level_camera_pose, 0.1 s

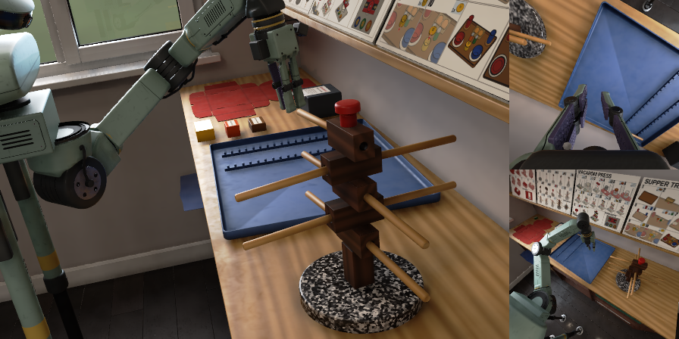R 28 322 1082, 14 99 -5, -57 12 81, 24. Base. Camera 564, -5 39 92, 99 13 0
R507580521514599495443512581024 B500500500

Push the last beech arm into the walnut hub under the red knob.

R509589534512599501474502597024
